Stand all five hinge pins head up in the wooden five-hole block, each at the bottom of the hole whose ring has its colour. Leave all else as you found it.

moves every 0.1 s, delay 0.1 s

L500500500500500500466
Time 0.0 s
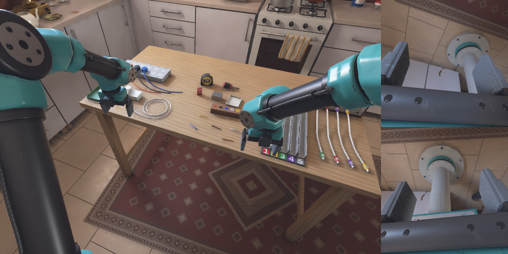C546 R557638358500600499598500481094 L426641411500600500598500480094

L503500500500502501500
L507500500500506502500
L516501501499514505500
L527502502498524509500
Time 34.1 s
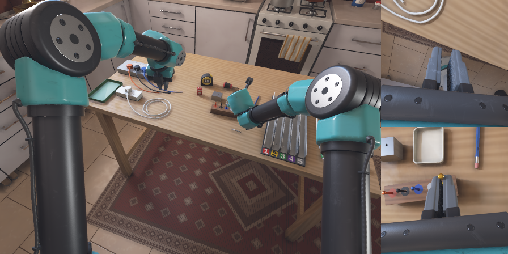C546 R558656437523567571595501469003 L474622428504597524598500483013

R500503500
R499504500
R499505499
R499505499
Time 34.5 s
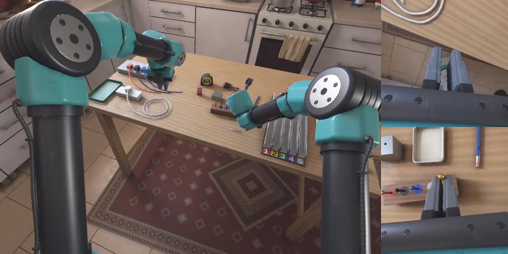C546 R558657437523567571595501469003 L473622428504597524598500483013

R500505499
R500505500
R500505500
R499505500
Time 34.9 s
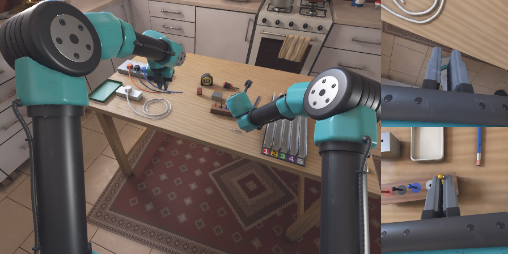C546 R558659437523567571595501469003 L473622428504597524598500483013

R500506500
R500506500
R500505500
R500505500
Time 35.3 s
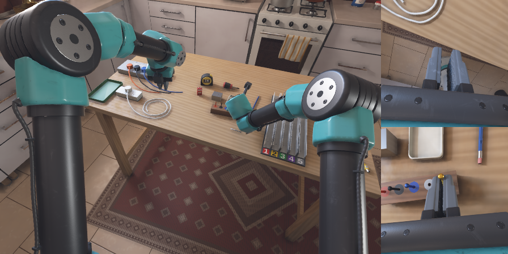C546 R558662437523567571595501469003 L473622428504597524598500483013

R500505500
R500504500
hold
hold
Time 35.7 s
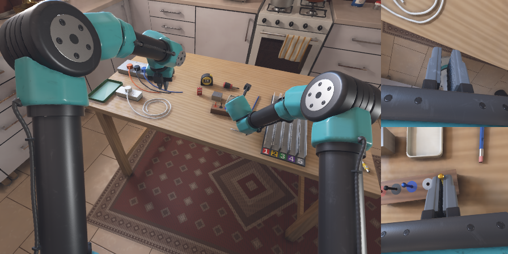C546 R558663437523567571595501469003 L473622428504597524598500483013

hold
R500500500500500500531
hold
hold
hold
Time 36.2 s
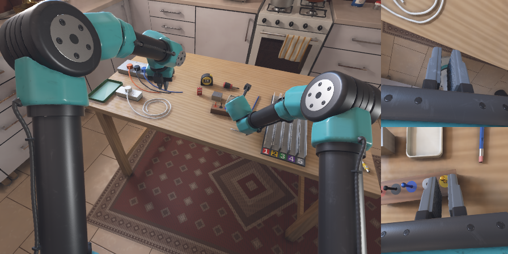C546 R558663437523567571595501469022 L473622428504597524598500483013

hold
hold
R499498498
R498494493
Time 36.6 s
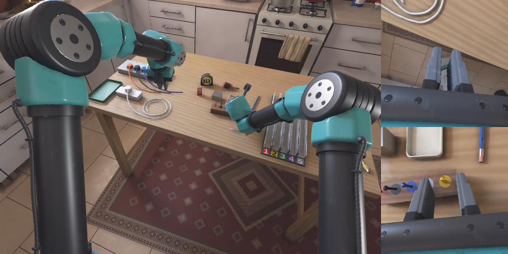C546 R558663437523567571595501469034 L473622428504597524598500483013

R496491488498504502500
R495491484495513506500
R493494482492521510500
R494496482490525513500
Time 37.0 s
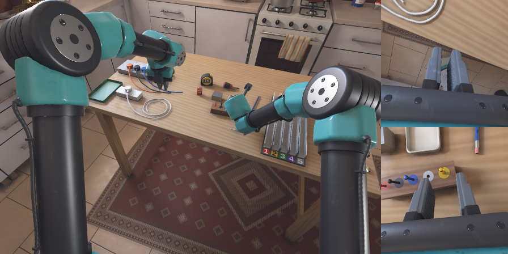C546 R556660431527572564590505457034 L473622428504597524598500483013

R495499484489526515500
R495500486489526517500
R495501488490525518500
R496501488490524519500
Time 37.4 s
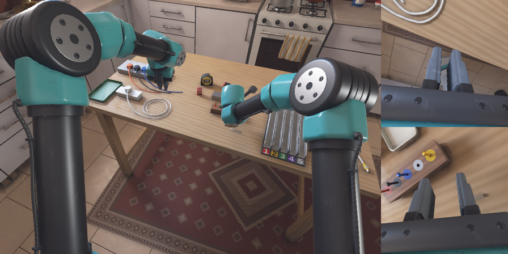C546 R554659424528587541565514425034 L474622428504597524598500483013

R496501488490524521500
R497501489491523522500
R498502490492523523500
R499501491493522523500
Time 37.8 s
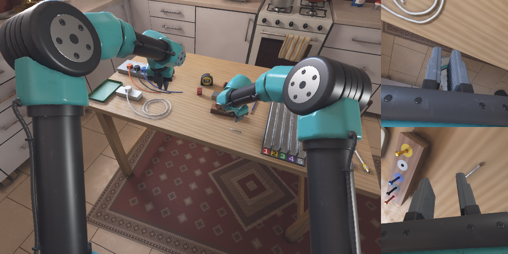C546 R552660419509597521529518406034 L473622428504597524598500483013

R500501491495521524500
R500502491496520525500
R501503491497520526500
R503502491498520526500
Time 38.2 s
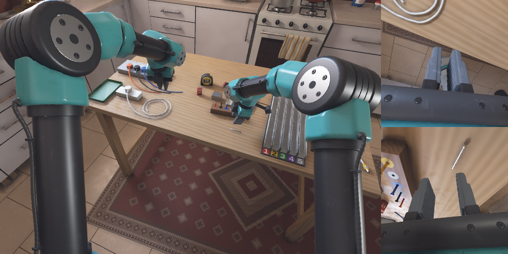C546 R552661415479596516491515401034 L473622428504597524598500483013

R503502491499519525500
R503504492500517523500
R504505493500515519500
R504505494501511515500
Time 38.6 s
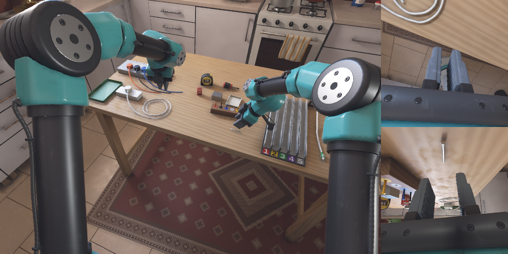C546 R553662411450582527458504409034 L473622428504597524598500483013

R502504496501507510500
R502503498500504506500
R501502499
hold
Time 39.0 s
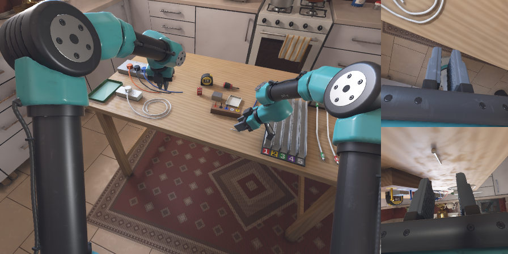C546 R554664410444577531451500413034 L473622428504597524598500483013

hold
hold
R499504502500500500483
R499508503500499500500
R499513504
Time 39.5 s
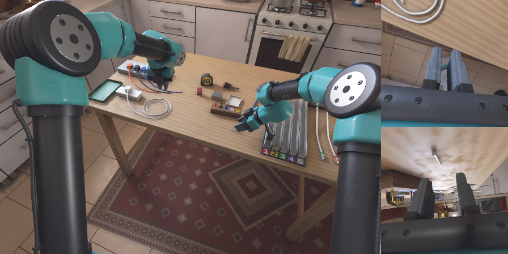C546 R554665411444577531451500413028 L473622428504597524599500483013

R499516504500499500500
R499515503500499500500
R500511501
R500506500
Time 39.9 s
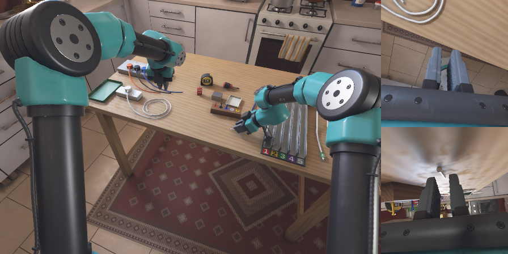C546 R553671412443577530453500412017 L473622428504597524598500483013

R500502500
hold
hold
R500501500500500500483
hold
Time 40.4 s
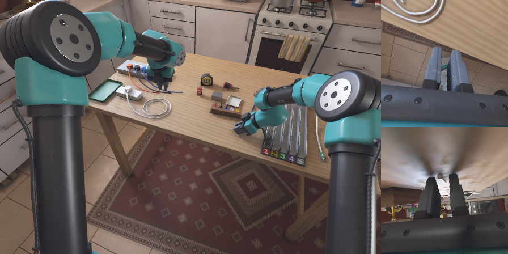C546 R553672412443577530453500412015 L473622428504597524598500483013

hold
hold
hold
hold
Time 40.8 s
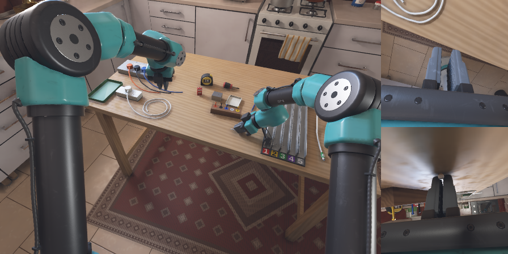C546 R553672412443577530453500412002 L473622428504597524598500483013

R500497501500499499500
R500490501500498498500
R498483504500494492500
R495480509499486483500
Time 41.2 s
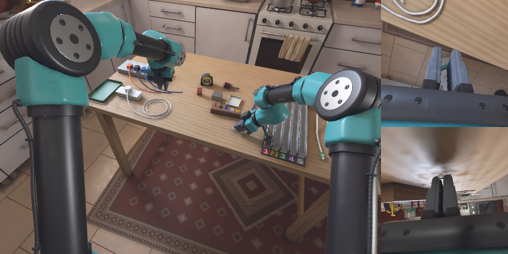C546 R553667413448581526460503409003 L474622428504597524598500483013

R493482512499480476500
R494485514501478472500
R494489515503477471500
R495492514504477471500
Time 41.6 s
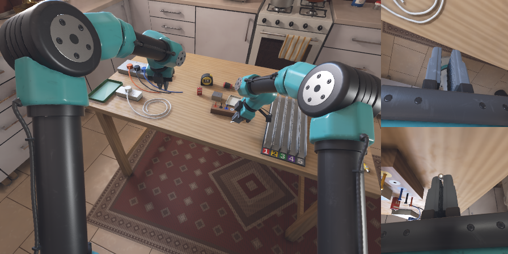C546 R551661419478596515497514401003 L474622428504597524598500483013

R496493514505477471500
R497494514506477472500
R498496514508476473500
R500497514509475475500
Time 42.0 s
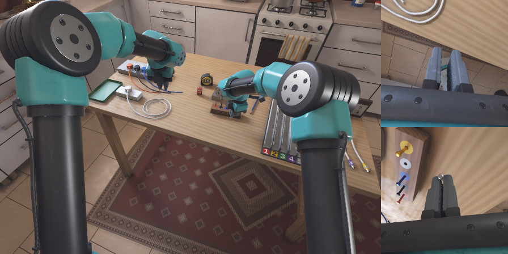C546 R550659425508598520532517407003 L473622428504597524599500483013

R500497515511474476500
R500497514511476478500
R501498513511476480500
R501499514511475482500
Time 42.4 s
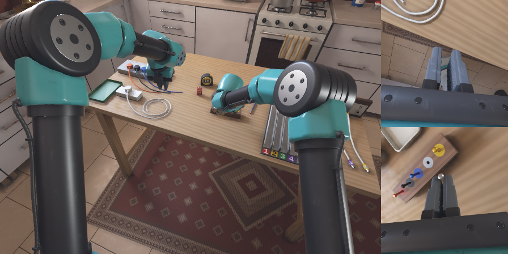C546 R550657432529584545573511432003 L473622428504597524598500483013

R501499514512475484500
R502501514511476486500
R502502512510479489500
R502504509507483492500
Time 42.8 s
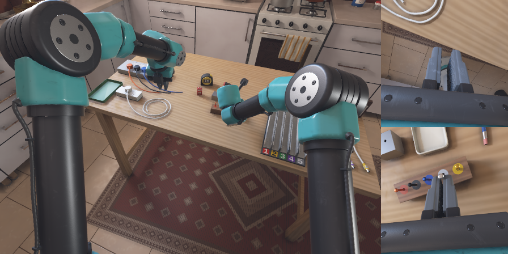C546 R551657437527572564591504458003 L473622428504597524598500483013

R501504506505488494500
R501503504503493497500
R501502502501497499500
hold
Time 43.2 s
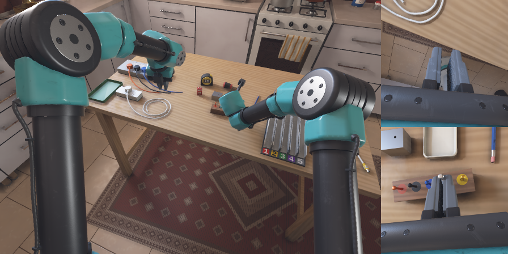C546 R551659439522567571595500470003 L474622428504597524598500483013

R500501500
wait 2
R499501500
R499503500
R499504501
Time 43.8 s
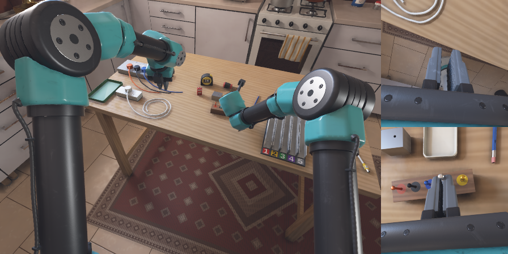C546 R551660439522567571595500470003 L473622428504597524598500483013

R500505501
R500506500
R500506499
R500505500
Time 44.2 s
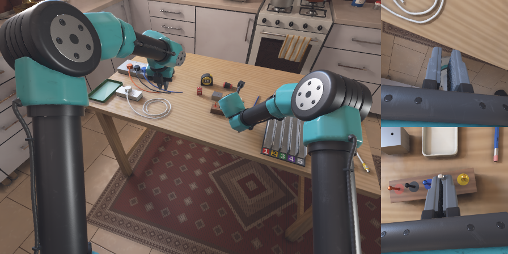C546 R551662439522567571595500470003 L473622428504597524598500483013

R500505500
R500504500
hold
hold
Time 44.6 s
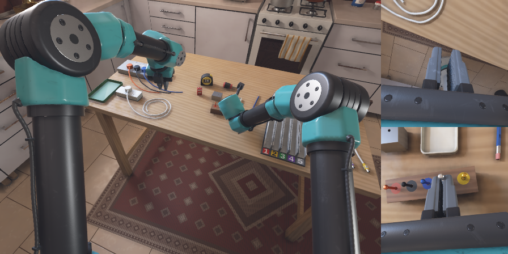C546 R551663439522567571595500470003 L473622428504597524598500483013

R501500500500500500510
hold
R500500500
hold
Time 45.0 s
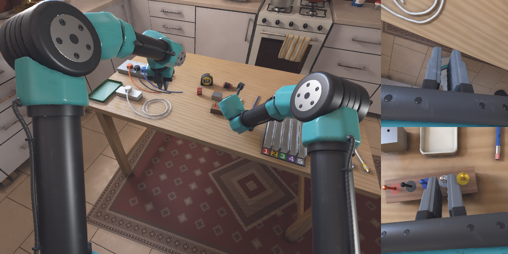C546 R551663439522567571595500470013 L473622428504597524598500483013

hold
R499497497
R498493492
R505481486
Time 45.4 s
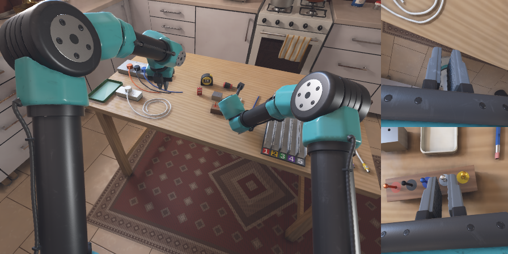C546 R550662437522567571595500470013 L473622428504597524598500483013

R515470481
R526467483
R533472489
R534479493500500500500
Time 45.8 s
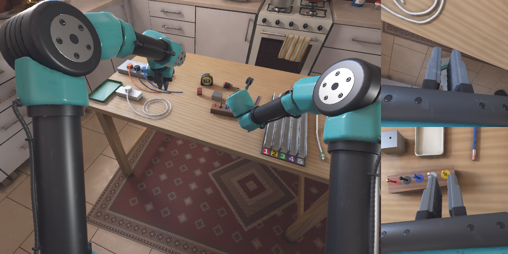C546 R561649430522567571595500470013 L473622428504597524598500483013

R526487496
R517495498
R508500500
hold
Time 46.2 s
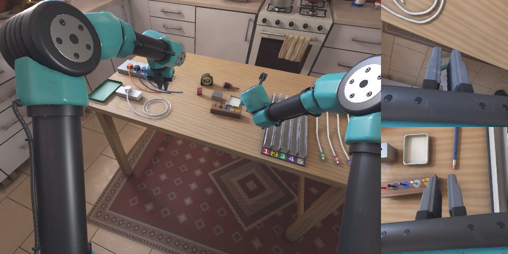C546 R569646429522567571595500470013 L473622428504597524598500483013

hold
hold
R500500500
hold
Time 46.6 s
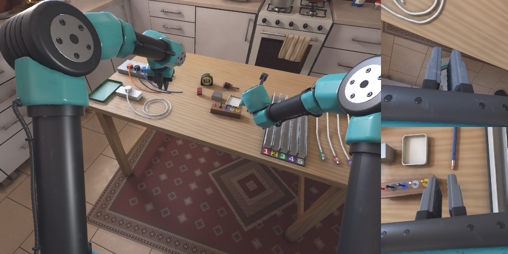C546 R569646429522567571595500470013 L474622428504597524598500483013

hold
hold
hold
hold
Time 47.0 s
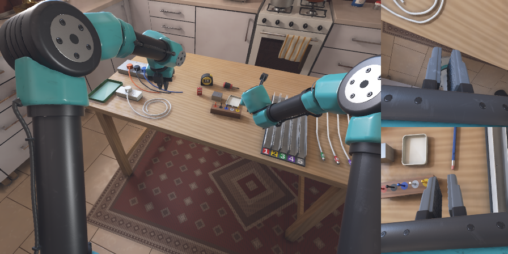C546 R569646429522567571595500470013 L473622428504597524598500483013

done
